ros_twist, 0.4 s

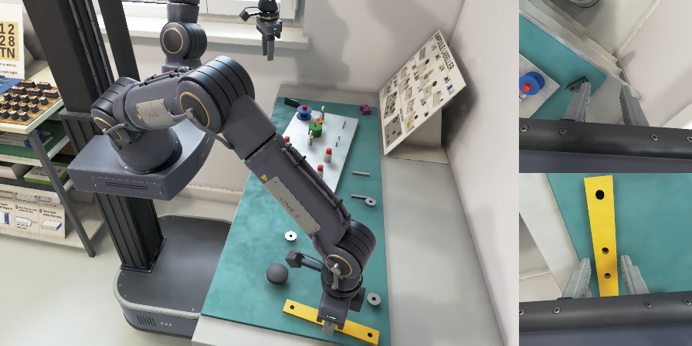R 543 -465 30, 0 1 -100, 21 98 1, 39. L 291 399 190, 0 0 -100, -48 87 0, 38. Base. Camera 461 -833 714, -12 74 -66, 99 16 0

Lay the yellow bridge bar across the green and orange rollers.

right_twist: {linear: {x: 0.000, y: 0.000, z: -0.015}, angular: {x: 0.00, y: 0.00, z: 0.00}}
right_gripper: {position: 0.000}
left_twist: {linear: {x: 0.000, y: 0.000, z: 0.000}, angular: {x: 0.00, y: 0.00, z: 0.00}}
left_gripper: {position: 0.038}
cmd_vel: {linear: {x: 0.000, y: 0.000}, angular: {z: 0.000}}
